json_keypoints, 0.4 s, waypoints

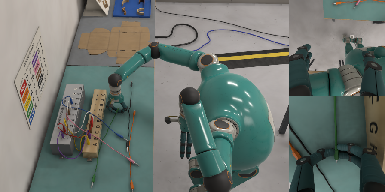R 555 -190 1, 0 0 -100, 97 -24 0, 6, tips 0 -13 130, 12 9 132, -12 11 131. L 224 291 350, 0 -1 -100, 0 -100 1, 126, tips 0 75 145, 12 -74 147, -12 -74 147. Base. Camera 348 1209 1449, 3 -73 -69, -100 -4 0
{"right": {"points": [554.7, -189.8, 120.8, 542.2, -187.1, 0.7, 567.8, -193.3, 0.8], "thumb": [0.0, -13.5, 130.2], "index": [11.5, 8.8, 131.6], "middle": [-11.5, 11.1, 131.1]}, "left": {"points": [224.2, 291.4, 469.8, 223.8, 217.7, 350.2, 223.8, 363.8, 349.5], "thumb": [0.0, 75.1, 145.4], "index": [11.5, -74.1, 146.5], "middle": [-11.5, -74.1, 146.5]}, "base": [0.0, 0.0, 0.000]}

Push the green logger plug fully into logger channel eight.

{"right": {"points": [554.7, -189.8, 119.5, 545.2, -187.8, -0.5, 564.6, -192.5, -0.5], "thumb": [0.0, -10.4, 127.6], "index": [11.5, 6.4, 128.9], "middle": [-11.5, 7.8, 129.1]}, "left": {"points": [224.3, 291.4, 469.6, 223.9, 217.7, 350.0, 223.9, 363.8, 349.2]}, "base": [0.0, 0.2, 0.000]}
